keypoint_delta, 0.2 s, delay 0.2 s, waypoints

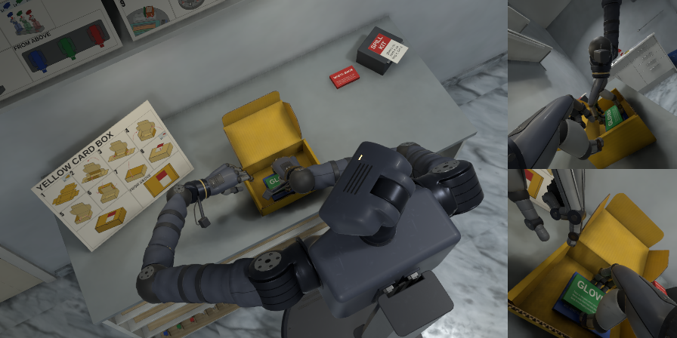R -50 1644 698, 0 100 -1, -44 1 90, 52, tips 14 14 124, 21 81 125, 4 81 125, -12 81 122, -28 78 109. L -162 1578 662, 49 83 26, -74 55 -39, 19, tips 15 -23 125, 15 -70 125, 6 -44 75, -10 -40 66, -22 -39 59. Base. Camera 2530, -8 91 41, 100 9 0

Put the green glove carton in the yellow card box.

R500500500494500511505499489t500499500i500501500m500501500r500501500l500501500 L500500500497502498503498502t500500500i499500500m500500500r500500500l501500499 B500500500
